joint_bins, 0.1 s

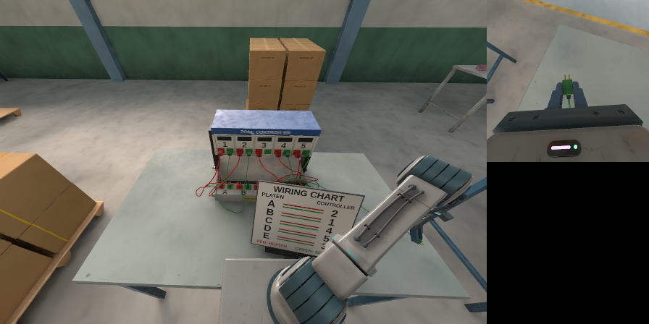R joints 56 59 -2 77 138 -57 -55, 275 -575 60, -53 -26 -81, -43 90 0, 19. Torso joints 603. Base. Camera 5 151 768, 71 1 -70, 1 -100 0

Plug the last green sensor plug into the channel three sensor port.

128 128 128 128 128 128 128 0 128 128 128 128
